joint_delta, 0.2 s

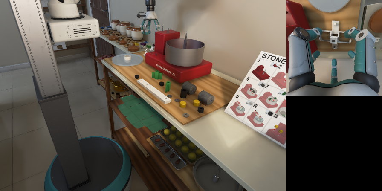R joints -25 66 51 -6 69 -1, 695 270 1026, -6 -14 -99, 87 47 -12, 97, tips 0 -61 147, 52 -17 147, 31 43 147, -32 44 147, -53 -17 147. Torso joints 854. Base. Camera -114 -933 1347, 45 72 -53, 85 -52 0

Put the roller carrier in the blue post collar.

R524514516535444618482t500508500i489504500m493491500r507491500l511504500 B500500500
